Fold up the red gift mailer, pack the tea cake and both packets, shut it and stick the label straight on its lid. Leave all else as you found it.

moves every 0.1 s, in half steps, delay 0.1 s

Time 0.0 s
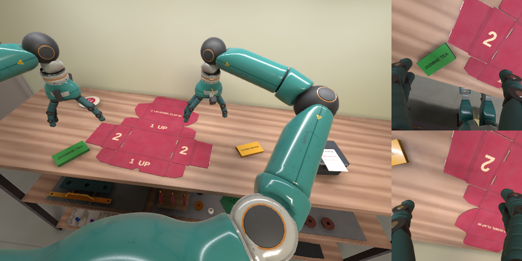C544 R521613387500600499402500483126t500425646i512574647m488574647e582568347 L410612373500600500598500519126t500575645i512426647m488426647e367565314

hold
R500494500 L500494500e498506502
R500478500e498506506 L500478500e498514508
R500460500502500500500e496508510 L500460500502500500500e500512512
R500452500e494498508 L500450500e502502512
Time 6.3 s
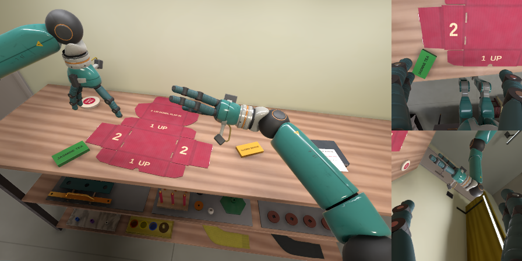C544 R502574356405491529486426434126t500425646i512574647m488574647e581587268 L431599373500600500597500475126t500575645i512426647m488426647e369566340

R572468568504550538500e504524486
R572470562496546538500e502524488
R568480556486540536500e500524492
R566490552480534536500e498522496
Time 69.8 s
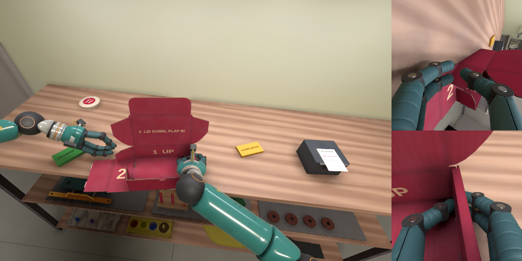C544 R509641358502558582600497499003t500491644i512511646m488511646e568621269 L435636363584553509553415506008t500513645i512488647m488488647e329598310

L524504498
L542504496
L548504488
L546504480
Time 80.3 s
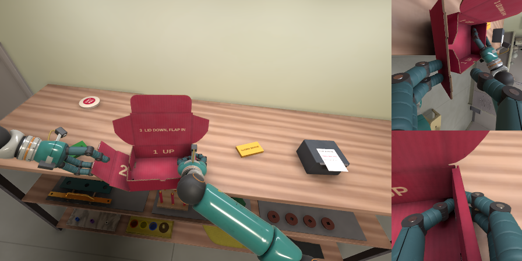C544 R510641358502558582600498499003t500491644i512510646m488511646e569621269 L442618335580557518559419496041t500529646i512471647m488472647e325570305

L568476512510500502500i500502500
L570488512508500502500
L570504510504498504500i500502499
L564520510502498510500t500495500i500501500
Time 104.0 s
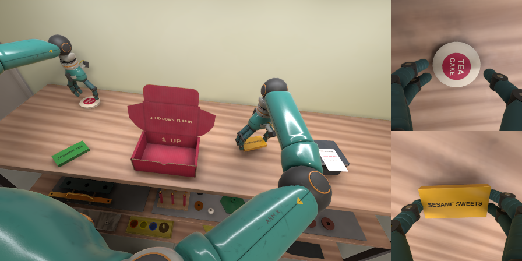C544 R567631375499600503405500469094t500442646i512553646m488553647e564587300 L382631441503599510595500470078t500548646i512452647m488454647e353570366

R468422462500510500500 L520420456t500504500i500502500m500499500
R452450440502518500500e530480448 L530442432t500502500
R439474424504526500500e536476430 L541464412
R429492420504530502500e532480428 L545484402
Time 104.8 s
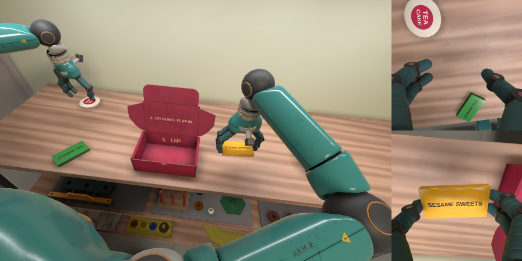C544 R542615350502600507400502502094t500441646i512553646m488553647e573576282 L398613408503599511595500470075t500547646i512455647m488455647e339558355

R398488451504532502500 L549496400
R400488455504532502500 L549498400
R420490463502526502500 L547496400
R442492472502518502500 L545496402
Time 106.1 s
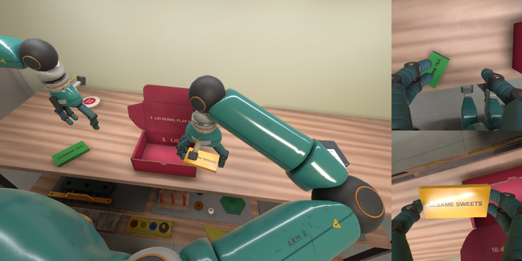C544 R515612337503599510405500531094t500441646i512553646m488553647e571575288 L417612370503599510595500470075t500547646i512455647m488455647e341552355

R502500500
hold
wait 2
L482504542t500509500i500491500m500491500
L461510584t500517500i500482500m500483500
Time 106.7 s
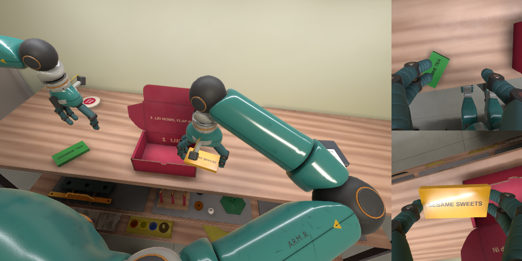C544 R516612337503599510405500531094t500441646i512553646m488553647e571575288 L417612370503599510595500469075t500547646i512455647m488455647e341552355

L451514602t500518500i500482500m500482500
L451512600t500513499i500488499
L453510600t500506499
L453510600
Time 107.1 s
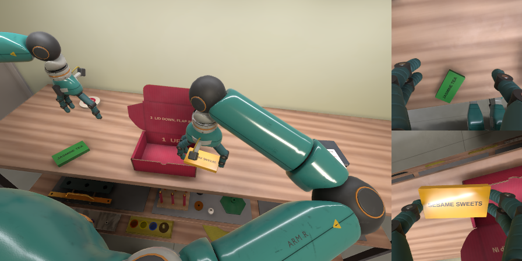C544 R516612337503599510405500531094t500441646i512553646m488553647e571575288 L407614389503600509595500469111t500565646i512437647m488437647e338556353

L453512600t500499500e510506510
L453512600t500499500
L453510600
L453514598
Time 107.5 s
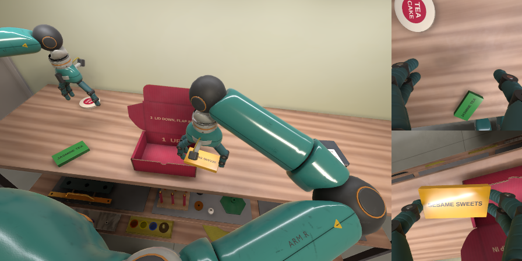C544 R516612337503599510405500531094t500441646i512553646m488553647e571574288 L397616411503600509595499469113t500566645i512435646m488435647e340558356

L453514598
L455518596
L461536584
L472552566
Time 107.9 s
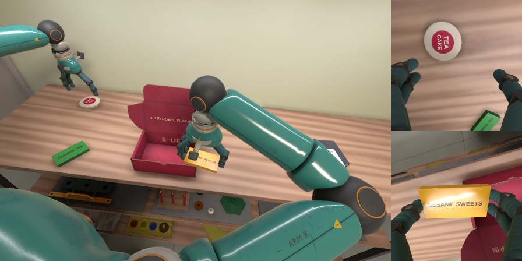C544 R516612337503599510405500531094t500441646i512553646m488553647e571574288 L386620432503600509595499469113t500566645i512435646m488435647e347563362

L484556540
L494544516
L500524504
L500508500
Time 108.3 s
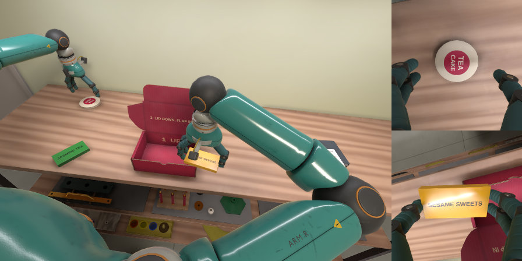C544 R516612337503599510405500531094t500441646i512553646m488553647e571574288 L382630441503600509595500469113t500566645i512435646m488435647e353569366

hold
hold
L502526500
L504550500502500498500
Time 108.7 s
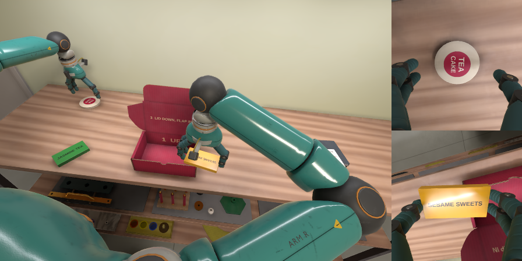C544 R516612337503599510405500531094t500441646i512553646m488553647e571574288 L382632441503599510595500469113t500566645i512435646m488435647e353570366

L504556500
L502544500502498500500
L502532500
L500522500
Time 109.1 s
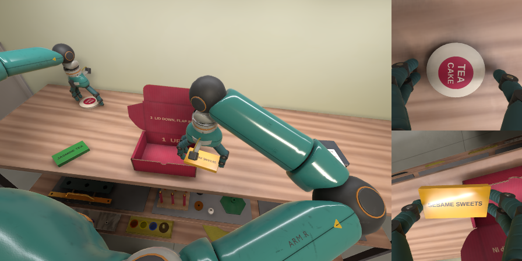C544 R516612337503599510405500531094t500441646i512553646m488553647e571575288 L382642441503599511595500470113t500566645i512435646m488435647e353574366

L500512500
hold
hold
L498506500496502498500t500496500i500505500m500505500
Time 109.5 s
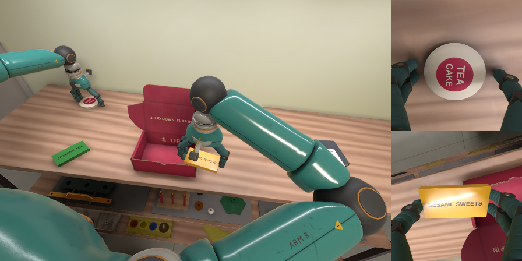C544 R516612337503599510405500531094t500441646i512553646m488553647e571574288 L382643441502599512596501470114t500566645i512435646m488434646e353575366

L498502502494502498500t500488500i500512500m500513500
L498500502494500498500i500512500
L500500500t500491500i500512500m500514501
Lt500495500i500505500m500513501
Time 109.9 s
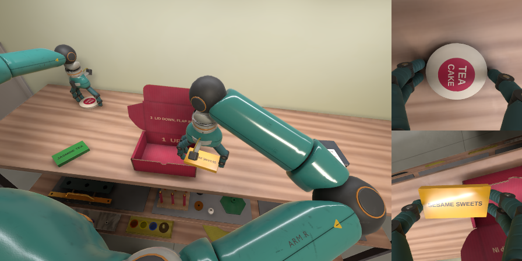C544 R516612337503599510405500531094t500441646i512553646m488553647e571575288 L382643441502600508595500470094t500556645i512446646m488442646e355575367

Lt500496500i500505500m500507501
Lt500508500i500501500m500507500
R500500500 Lm500506500
hold
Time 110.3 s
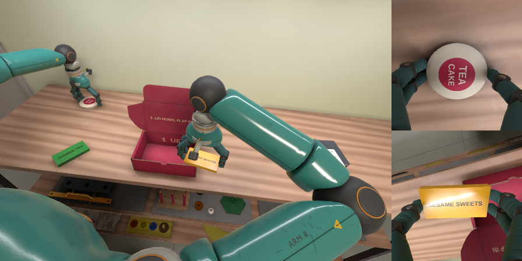C544 R516612337503599510405500531094t500441646i512553646m488553647e571574288 L382643441502600508595500470092t500557646i512449646m488448646e355575367

Lt500494500i500503500m500503501
L502496500t500487500i500507500m500507501
L502488500t500482500i500510500m500510501
L500476500500500500500t500485500i500510500m500511500e500480498
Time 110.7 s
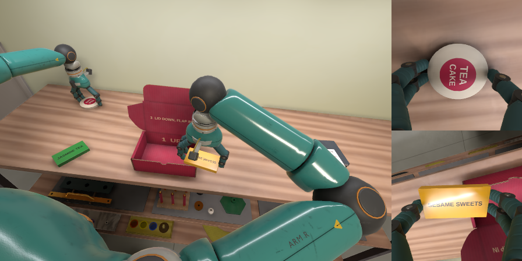C544 R516612337503599510405500531094t500441646i512553646m488553647e571574288 L382643441503600508595500470086t500554646i512451646m488451646e355575367

L498468498i500511500m500511500
L500474500
L500490500i500511500
Lt500486500
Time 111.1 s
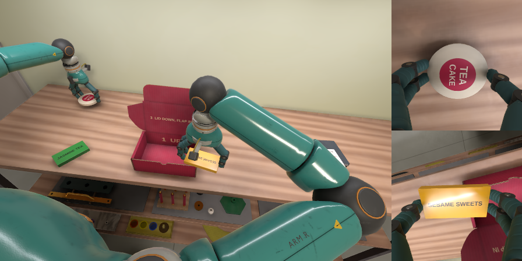C544 R516612337503599510405500531094t500441646i512553646m488553647e571575288 L382638441502600508595500470085t500554645i512452646m488451646e355572367

hold
L500494498
L504462490
L510428480
L522428454
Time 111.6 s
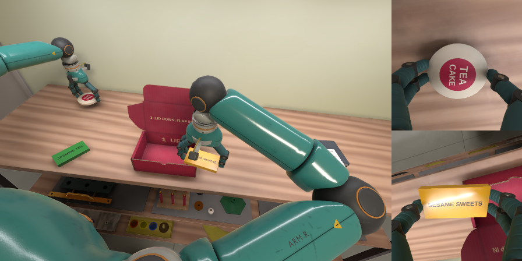C544 R516612337503599510405500531094t500441646i512553646m488553647e571575288 L382635440502600508595500470085t500554645i512452646m488451646e354570366

L530448432
L537468416
L543476410
L543482408
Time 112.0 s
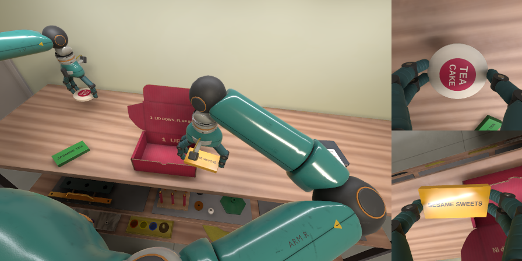C544 R516612337503599510405500531094t500441646i512553646m488553647e571575288 L389623427502600509595500470085t500554645i512452646m488451646e346563361

L543482408
L543484408500500500500
L545484408
L543484410500500498500e488482486
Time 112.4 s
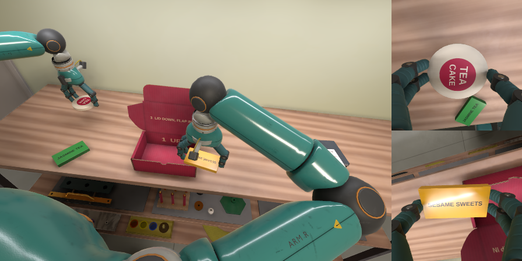C544 R516612337503599510405500531094t500441646i512553646m488553647e571575288 L398619408502600509595501470085t500554645i512452646m488451646e339559356

L543482410e494482490
L543482408e502486496
L543484410500500500500e508484500
L543484412
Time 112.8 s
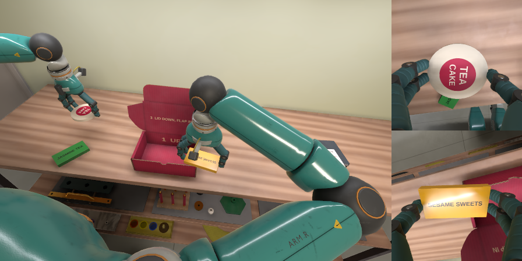C544 R516612337503599510405500531094t500441646i512553646m488553647e571575288 L408615388503599510595500470085t500554645i512452646m488451646e338556354

L539484418
L528490440
L516494464
L508496484
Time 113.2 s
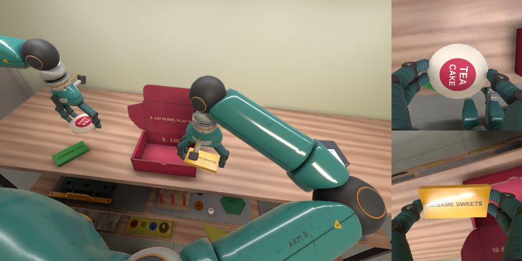C544 R516612337503599510405500531094t500441646i512553646m488553647e571575288 L416612372503599511596500470085t500554645i512452646m488451646e341553355

L502498496
hold
hold
B499498501
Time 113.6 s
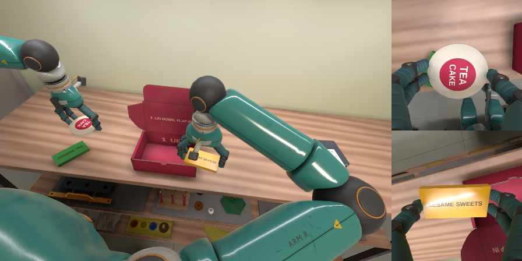C544 R516612337503599510405500531094t500441646i512553646m488553647e571575288 L417612370503599510595500470085t500554645i512452646m488451646e342553355

B496495504
B493489507
B489483511
B486477515
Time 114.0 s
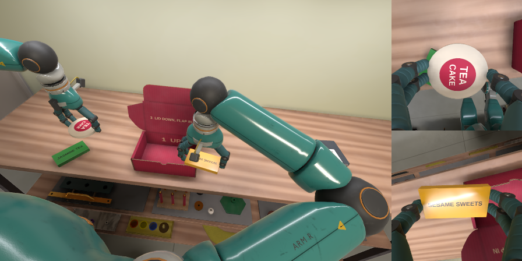C544 R516612335503599510404500529094t500441646i512553646m488553647e572575287 L418612367503599510596500472085t500554645i512452646m488451646e342553352

B483473518
B481470521
B479467523
B478464524
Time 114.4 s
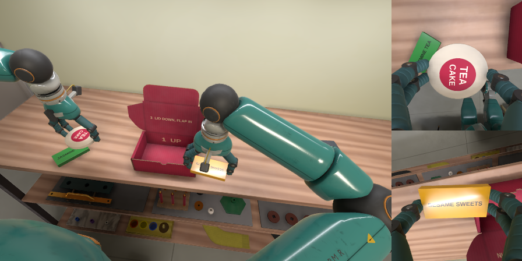C544 R521612329503599510403500524094t500441646i512553646m488553647e579575285 L420612355502599510597500477085t500554645i512452646m488451646e346553337

B478463524
B478463524
B478465524
B479467523
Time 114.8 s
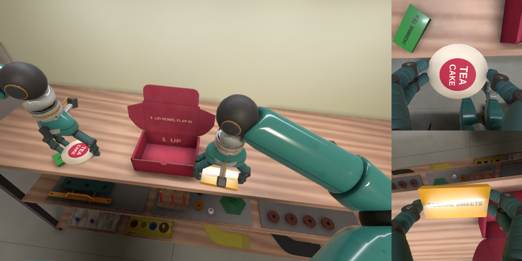C544 R528612321502599510401500517094t500441646i512553646m488553647e588575281 L426612340502599510599500484085t500554645i512452646m488451646e352553317

B481470520
B483473518
B486478515
B490483512
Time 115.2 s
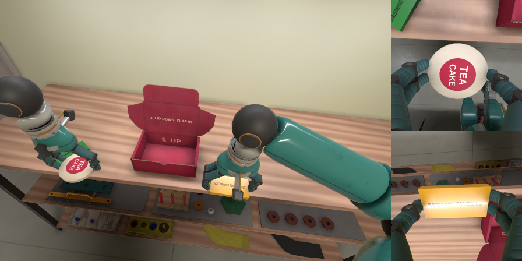C544 R533612315501599511401500511094t500441646i512553646m488553647e596575279 L430612328501599511600500490085t500554645i512452646m488451646e358553300

B493489508
B497495504
hold
hold
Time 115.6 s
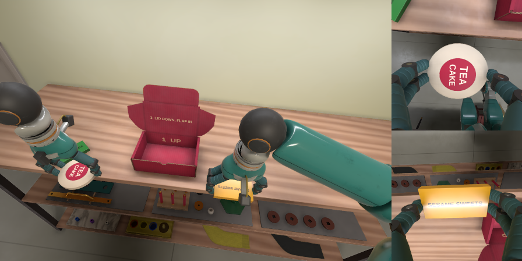C544 R535612314501599511400500509094t500441646i512553646m488553647e600575278 L432612324501599511600500492085t500554645i512452646m488451646e361553293

hold
hold
L536502522
L572504546
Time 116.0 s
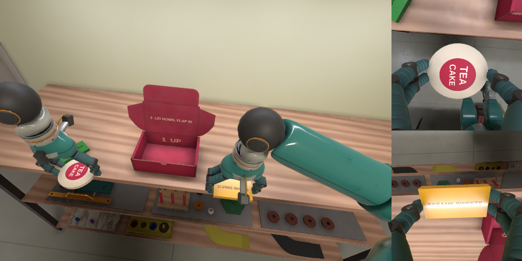C544 R535612314501599511400500509094t500441646i512553646m488553647e600575279 L432612325501599511600500492085t500554645i512452646m488451646e361553293

L590506557
L588506555
L586504553e584502551
L584504553e586498543
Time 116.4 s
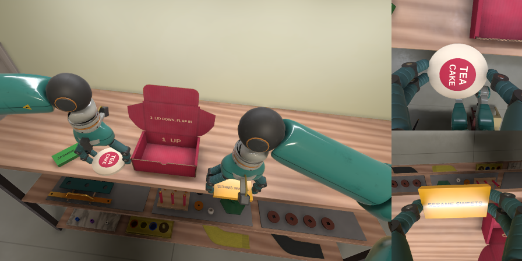C544 R535612314501599511400500509094t500441646i512553646m488553647e600575279 L450614337500600510600500492085t500554645i512452646m488451646e377554307

L586504555
L588506555
L586506553502502500500
L584508553
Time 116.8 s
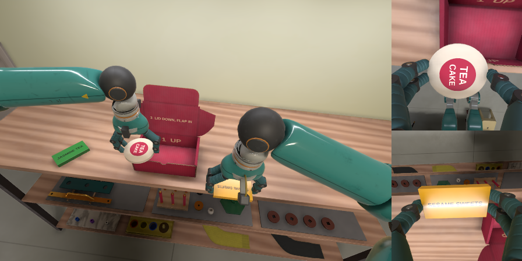C544 R535612314501599511400500509094t500441646i512553646m488553647e600574279 L469615349500600510600501492085t500554645i512452646m488451646e397555316

L580518551
L570534544502500498500
L546560530
L526582516
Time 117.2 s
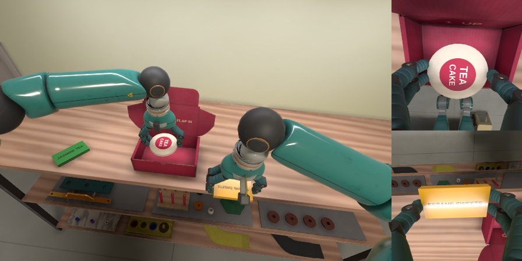C544 R535612314501599511400500509094t500441646i512553646m488553647e600574279 L485620359501599511600500492085t500554645i512452646m488451646e416559320

L508588506
L502580502
L500560500
L500540500
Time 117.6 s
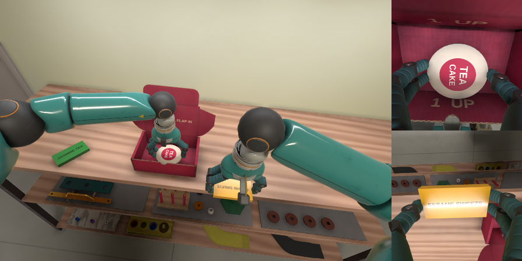C544 R535612314501599511400500509094t500441646i512553646m488553647e600574279 L487638361501599511600500492085t500554645i512452646m488451646e420569321

L500524500
L500514500t500489501i500508500m500508500
Lt500496500i500503500m500503500
Lt500501500i500499500m500499500
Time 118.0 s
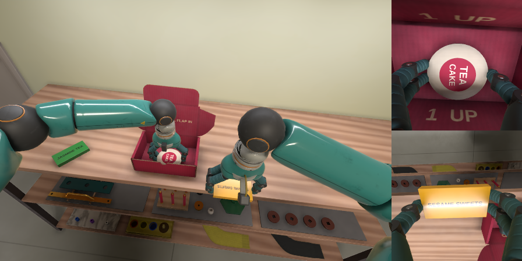C544 R535612314501599511400500509094t500441646i512553646m488553647e600574278 L487642361501599512600500492085t500554645i512452646m488451646e421572322

L500502498t500502500i500498500m500498500
Lt500503500i500497500m500496501
L498500498t500504500i500496500m500495501
L498500500t500507500i500490500m500488500
Lt500505500m500488500
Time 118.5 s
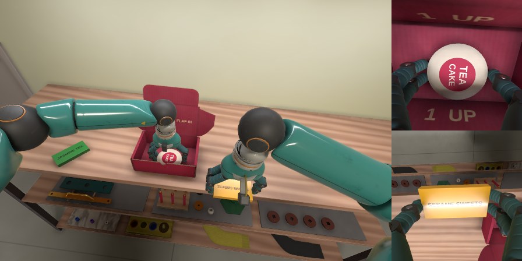C544 R535612314501599511400500509094t500441646i512553646m488553647e600574278 L487642361500599511600501492092t500557645i512449647m488448647e421572322

Lm500489499
hold
Lm500499500
L500492500t500499500m500503500
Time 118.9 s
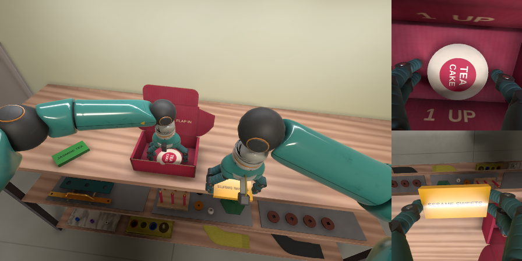C544 R535612314501599511400500509094t500441646i512553646m488553647e600574279 L487642361501599511600500492107t500562645i512440647m488436646e420572322

L500454500m500504500
L498412500e494448494
L488394500e488436492
R498500502 L472400502
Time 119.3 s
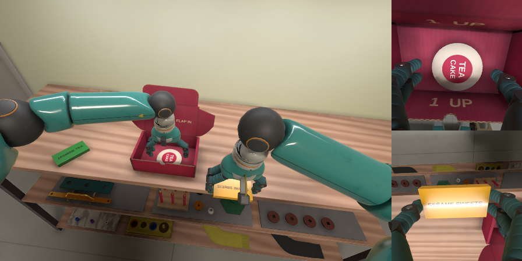C544 R535612314501599511400500509094t500441646i512553646m488553647e600575279 L487633361501599511600500492105t500561645i512440647m488439646e420567321

R486500514e490494514 L444426504500498500500
R470502528498500500500e476492532 L416456503500494500500t500505500i500495500m500496500
R452502546e460494550 L398480505498484500500t500513500i500487500m500488500
R440504560498500500500e446490560 L392492505498476500500
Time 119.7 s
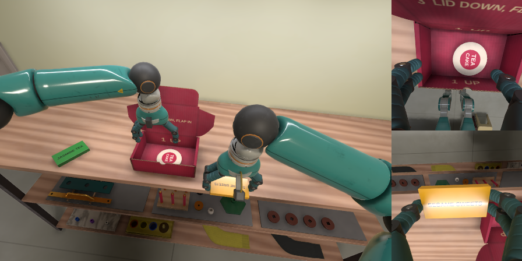C544 R532612317501599510400500509094t500441646i512553646m488553647e597574282 L475617361501599512600500494106t500562645i512439647m488438646e409558319

R436506566496500500500e438492562 L390500505498470500500
R436506566496500500500 L390502507498466500500
R434506564 L390504505498466500500
R434504566498500500500 L388502505498466500500
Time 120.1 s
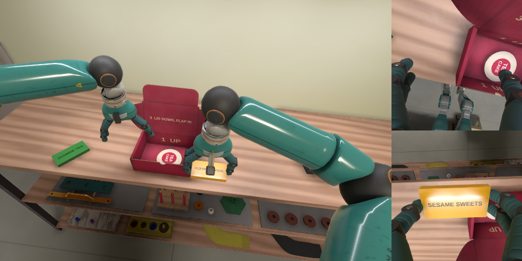C544 R518613330501600507400500509094t500441646i512553646m488553647e583573295 L452616362499599511599499515126t500574645i512427646m488427646e391557314

R434504564 L390500505498466500500
R434504566498500500500 L390500505498466500500
R434504566498500502500 L390502505498466500500
R436508564498500502500 L390502507498466500500e448496462
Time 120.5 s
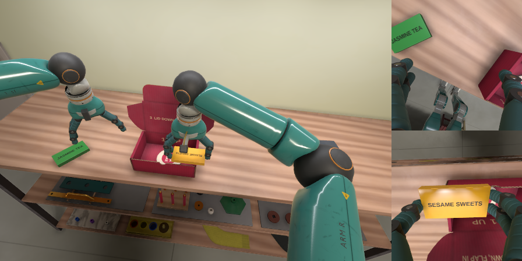C544 R504614344501600505400500509094t500441646i512553646m488553647e566574305 L428616362497600509592499540126t500574645i512427646m488427646e375558307

R440516560 L390504507498466500500
R446530554500500500500 L396510505500466500500
R462552538 L416532503500468502500
R478572522e474530506 L442548504498472502500
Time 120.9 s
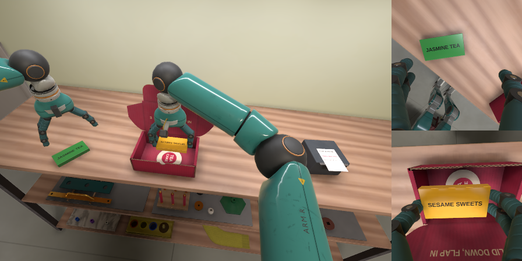C544 R491618357500600503400500509094t500441646i512553646m488553647e548575311 L404617363496600507579499561126t500574645i512427646m488427646e364558298

R492580512e492534502 L470540502498482500500
R498570504 L492522502500490500500
R502552498
R500532498 L502502500
